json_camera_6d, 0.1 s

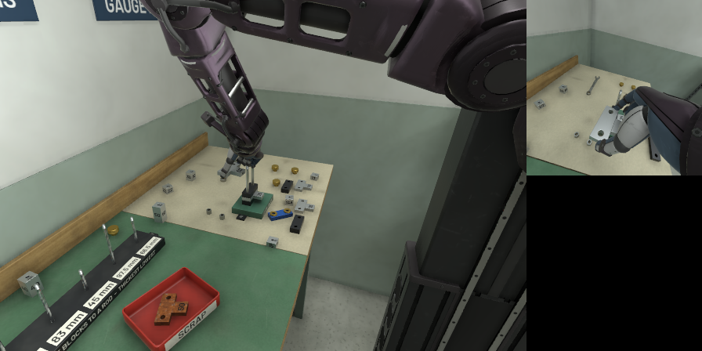R -74 -19 717, -44 67 60, 44 -41 80, 39, tips 13 4 104, 12 73 106, 5 38 53, -9 34 48, -18 34 43. Base. Camera 1344, 2 -88 -47
{"arm": {"position": [-0.074, -0.019, 0.717], "rotation": [-0.780, -0.615, 0.116, 0.444, -0.413, 0.795], "gripper": 0.039, "thumb": [0.013, 0.004, 0.104], "index": [0.012, 0.073, 0.106], "middle": [0.005, 0.038, 0.053], "ring": [-0.009, 0.034, 0.048], "little": [-0.018, 0.034, 0.043]}, "base": [0.000, 0.000, 0.000]}

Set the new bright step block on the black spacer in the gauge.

{"arm": {"position": [-0.048, -0.043, 0.763], "rotation": [-0.808, -0.585, 0.061, 0.373, -0.429, 0.823], "gripper": 0.023, "thumb": [0.014, 0.020, 0.104], "index": [0.014, 0.058, 0.105], "middle": [0.005, 0.038, 0.053], "ring": [-0.009, 0.035, 0.047], "little": [-0.018, 0.034, 0.043]}, "base": [0.000, 0.000, 0.000]}
